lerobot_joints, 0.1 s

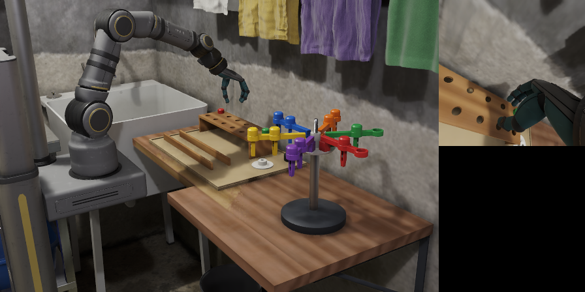R joints -16 19 -4 95 -29 37 49, 568 66 176, 0 0 -100, 95 -32 0, 34, tips 13 16 105, 18 62 105, 3 62 105. Torso joints 502. Base. Camera -299 -1392 632, 45 82 -34, 87 -49 -3
{"j1.pos": -15.8, "j2.pos": 18.8, "j3.pos": -4.3, "j4.pos": 95.3, "j5.pos": -28.6, "j6.pos": 36.8, "j7.pos": 49.4, "grip.pos": 42, "thumb_x.pos": 12.7, "thumb_y.pos": 16.1, "thumb_z.pos": 104.5, "index_x.pos": 18.2, "index_y.pos": 62.3, "index_z.pos": 105.3, "middle_x.pos": 3.1, "middle_y.pos": 62.4, "middle_z.pos": 105.2, "t1.pos": 501.5, "forward.pos": 0.0, "left.pos": 0.0, "turn_left.pos": 0.0}

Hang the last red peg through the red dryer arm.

{"j1.pos": -19.4, "j2.pos": 25.6, "j3.pos": -1.6, "j4.pos": 87.9, "j5.pos": -28.7, "j6.pos": 37.0, "j7.pos": 49.1, "grip.pos": 42, "thumb_x.pos": 12.7, "thumb_y.pos": 15.6, "thumb_z.pos": 104.5, "index_x.pos": 18.1, "index_y.pos": 61.6, "index_z.pos": 105.3, "middle_x.pos": 3.1, "middle_y.pos": 62.4, "middle_z.pos": 105.1, "t1.pos": 501.5, "forward.pos": 0.1, "left.pos": 0.0, "turn_left.pos": 0.0}
